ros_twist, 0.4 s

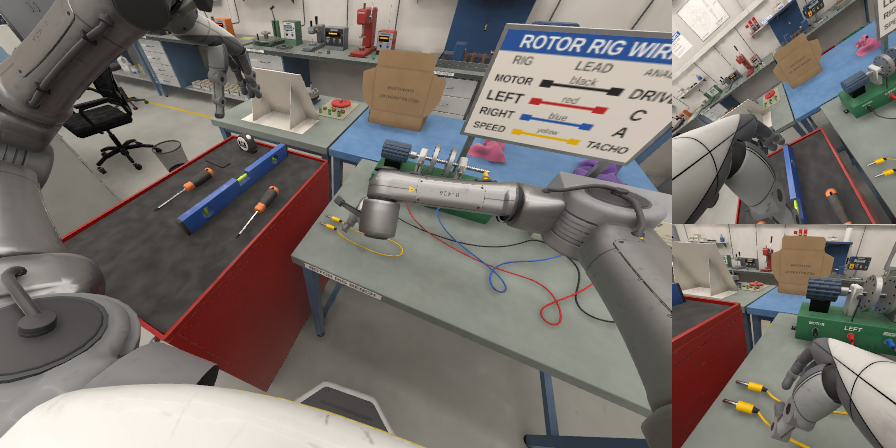R 593 117 60, 11 49 -86, 97 -23 -1, 9, tips 17 33 123, 19 68 123, 7 47 80, -11 44 71. L 569 363 388, 0 0 -100, -100 0 0, 104, tips 9 10 133, 25 -112 135, 6 -113 135, -11 -113 131. Base. Camera 132 25 565, 65 18 -74, 28 -96 0

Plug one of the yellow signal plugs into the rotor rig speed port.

right_twist: {linear: {x: -0.008, y: 0.021, z: -0.002}, angular: {x: -0.03, y: -0.01, z: 0.09}}
right_gripper: {position: 0.009}
right_thumb: {thumb_x: 0.000, thumb_y: 0.000, thumb_z: 0.000}
right_index: {index_x: 0.000, index_y: 0.000, index_z: 0.000}
right_middle: {middle_x: 0.000, middle_y: 0.000, middle_z: 0.000}
right_ring: {ring_x: 0.000, ring_y: 0.000, ring_z: 0.000}
left_twist: {linear: {x: 0.000, y: 0.000, z: 0.000}, angular: {x: 0.00, y: 0.00, z: 0.00}}
left_gripper: {position: 0.104}
left_thumb: {thumb_x: 0.000, thumb_y: 0.000, thumb_z: 0.000}
left_index: {index_x: 0.000, index_y: 0.000, index_z: 0.000}
left_middle: {middle_x: 0.000, middle_y: 0.000, middle_z: 0.000}
left_ring: {ring_x: 0.000, ring_y: 0.000, ring_z: 0.000}
cmd_vel: {linear: {x: 0.000, y: 0.000}, angular: {z: 0.000}}
